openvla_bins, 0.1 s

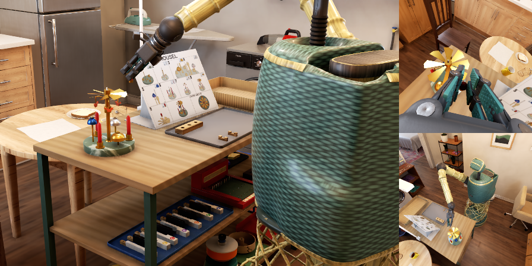R -253 -221 1894, -68 58 45, 32 -31 89, 16. Base. Camera 708, 2 -94 -33

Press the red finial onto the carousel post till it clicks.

115 127 122 128 129 129 0 128 128 128
